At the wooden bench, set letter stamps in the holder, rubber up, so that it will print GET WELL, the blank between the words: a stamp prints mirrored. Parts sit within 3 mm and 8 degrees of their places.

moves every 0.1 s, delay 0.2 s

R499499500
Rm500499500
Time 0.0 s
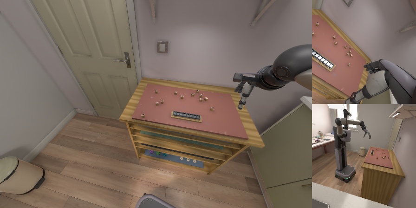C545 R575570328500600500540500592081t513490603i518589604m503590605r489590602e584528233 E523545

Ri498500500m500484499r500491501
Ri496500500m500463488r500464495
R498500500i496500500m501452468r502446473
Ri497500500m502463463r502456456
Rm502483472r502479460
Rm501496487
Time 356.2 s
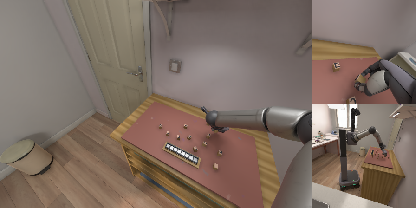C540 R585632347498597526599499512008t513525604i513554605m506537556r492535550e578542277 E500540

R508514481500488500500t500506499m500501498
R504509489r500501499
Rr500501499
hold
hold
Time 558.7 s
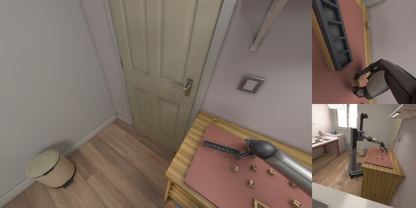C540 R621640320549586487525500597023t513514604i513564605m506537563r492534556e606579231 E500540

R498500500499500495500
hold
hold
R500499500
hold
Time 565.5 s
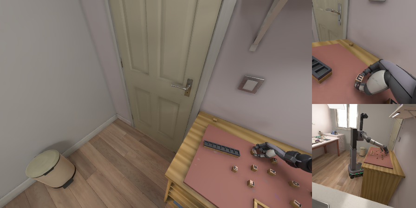C540 R625640319447583517530500595008t513525604i513554605m506537557r491535551e605583228 E500540

Rt500500499i500501500m500500501r500499502
Rt500498500i500502500m500500501r500499502
Rt500497500i500503500m500500501
Rt500496500i500504500
Rt500492500i500508500m500500502r500500501
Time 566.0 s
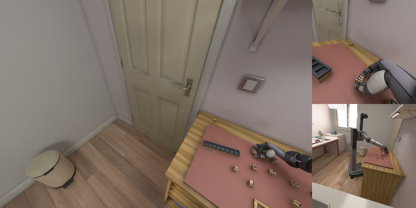C540 R625640319447583517530500595010t513524604i513555605m506537557r492534551e605583228 E500540

R499497500t500492500m500500503r500500502
R499494500i500505500m500500504r500499503
R499489500
R499485500r500500502
R497482503499498498500m500500501r500500501
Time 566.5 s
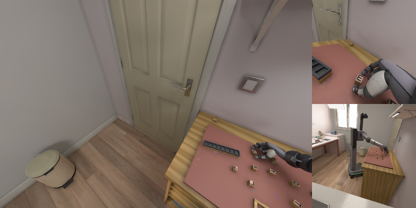C540 R625639319447583517530500595023t513515604i513563605m506537560r492534554e605583228 E500540

R495480508499495496500
R489481519498488490500
R483483533497481484500
R476487547497473476500
R471492558499466470500
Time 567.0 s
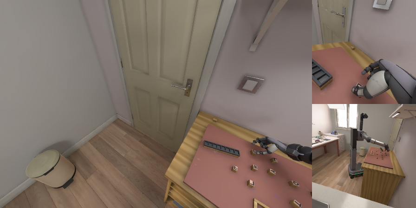C540 R623632322451587511522500598023t513514604i513564605m506537562r492534555e605582229 E500540

R467496565503461465500
R464498569507458463500
R463501570512457463500i499501500
R463506568516457465500e478501555
R466512563519459468500
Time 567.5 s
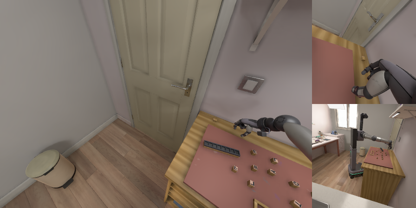C540 R612630347494600499470499595023t513514604i513564605m506537562r492534555e603577253 E500540

R469518557521463473500
R475519547520469479500
R481518535516476485500
R488513523512484490500
R493507511
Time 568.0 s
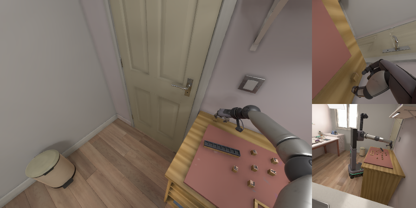C540 R601635373526591531424500565024t513514604i512565605m506537562r492534555e594580274 E500540

hold
hold
hold
hold
hold
hold
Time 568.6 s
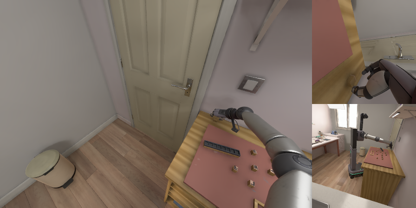C540 R599638378528587541418500557024t513514604i512565605m506537562r492534555e591583278 E500540

R500498499
R500498499500499500500
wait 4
R500505500t499505500i500496500
R501510502
R502515503500501500500t500505500i501496500
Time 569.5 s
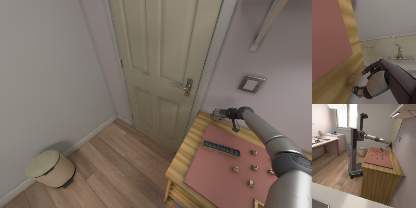C540 R599638377528587541417500556024t513514604i512565605m506537562r492534555e591583278 E500540

R502515503t500504500i500496500
R501513503t500504500i500496500
R501509502i500496500
hold
Rt501507499i501494499m500500498r500500498
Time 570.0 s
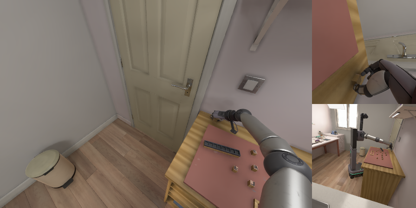C540 R600643379528587541418500557015t513521604i513559605m506537562r492534555e588586281 E500540

Rt500501500i500499500m499500500r500500501
Rt501505499i501495499m500500499r500500499
Rt500506499i500494499m500500497r500500498
Rm500500497
R499499499r500500498
Rt501505499i501495499m500500497r500500498
R499497499t501503499i501497499
R499493499t500502499i500498499m500500499r500501499
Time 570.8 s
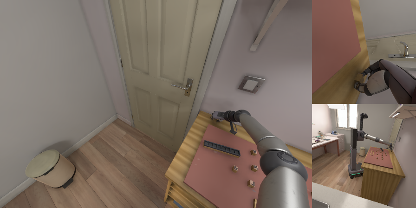C540 R600645379528587541418500557010t512524605i512555605m505537558r492534552e587587282 E500540

R499486499i500498500m500500501
R499480499t500501500i500499500m500500503r500500501
R499475499t500505499i501495499m500500502r500500501
R499472498t500504499i501495499m500500501r500501500
R501473493500499499500t500503499i500496499m500500499r500500499
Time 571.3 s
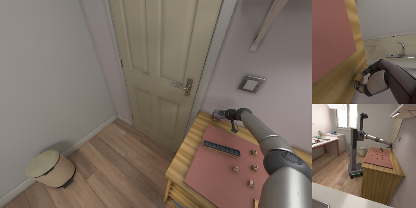C540 R600641379528587541418500557011t513523604i513556605m506537558r492534552e588586281 E500540

R503475484500496500500i500497500
R505479473500493500500t500502500m499500500r500499500
R508486462500490500500t500503500m500500501r500500501
R510491454500488500500t500502500
R511496448500487500500i500498499
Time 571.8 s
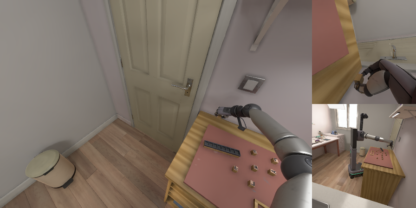C540 R602631373526587543415500553010t512523604i513556606m505536558r492534551e593580275 E500540

R511500446500486500500m500500501r500500501
R511506444500486500500
R511512446500486500500t500501500i500499500m500500501r500500501
R511517450500487500500m500500501r500500501
R509519459499489500500
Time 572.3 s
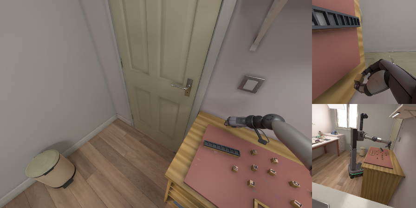C540 R606631352518586547407500536010t512523605i512556605m506536559r492534553e602579257 E500540

R507518468499491500500m500500501
R504513479m500500501r500500501
R502507488
hold
hold
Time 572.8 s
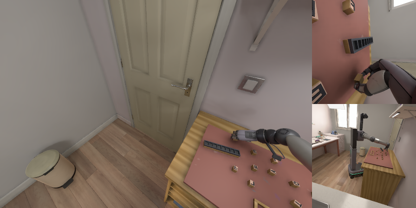C540 R610638337512587549403500523011t512523605i512556606m506536560r492534554e605580246 E500540

Rm500500501
hold
hold
hold
R498499501
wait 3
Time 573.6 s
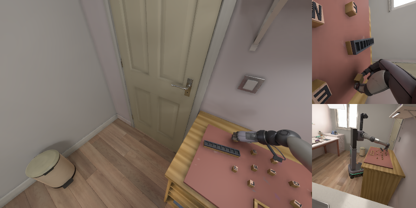C540 R610638337511587548403500522011t512523605i512556606m506536561r492534554e605580245 E500540

R499500500
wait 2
R499502500
R499505500
R499506500
R499505500
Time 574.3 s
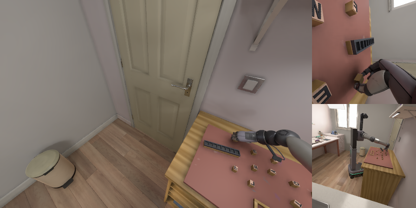C540 R610639337511587549403500522011t512523605i512556606m506536561r492534554e605580246 E500540

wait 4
Rt500501500i500499500
Rt500501500
Rt500499500i500501500
Rt500498500i500502500
Rt500496500i500504500
Rt500495500i500505500
R499497499t500493500i500506500r500500501
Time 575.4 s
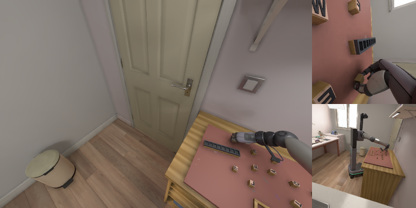C540 R610641337511587548403500522013t512522605i512558606m506536561r492534554e605581246 E500540

R499495499t501495500i500504500m500500501
R499491499
R499489500
R499488501498503499500r500499501
R498488501496508499500
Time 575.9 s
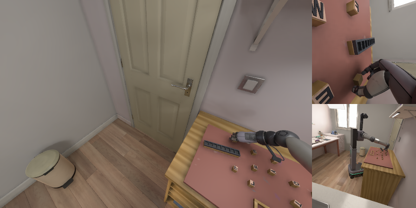C540 R610639337511587548403500522023t513515605i512564606m506536562r492534555e605580246 E500540

R497489502491516497500
R496491503487524496500
R495494504482532496500
R495496505481538497500
R495498506481543499500
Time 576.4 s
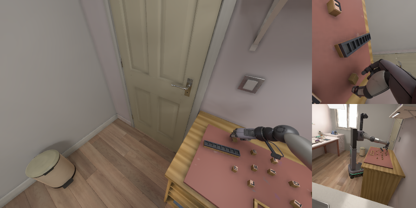C540 R609635337523591535409507541023t513515605i512564606m506536562r492533556e605580244 E500540

R496499505484546500500
R496499505490547500500
R497498504496546499500
R497499503503543496500
R496499502509540492500
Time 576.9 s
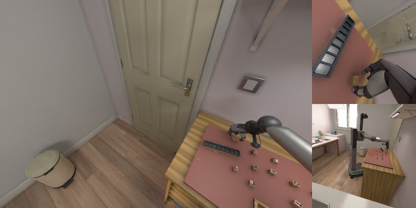C540 R608635338532594494449523583023t513514605i512564606m506536562r492533556e604578249 E500540

R495500501513535487500
R495500501514531483500
R495500501514527481500
R495500502512522480500
R496500502509517483500
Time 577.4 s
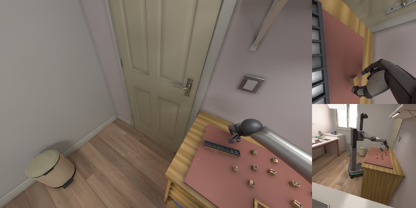C540 R607635338542590487502514599023t513514605i512564606m506536562r492533556e604578249 E500540

R496500502506512487500
R497500501504507492500
hold
hold
hold
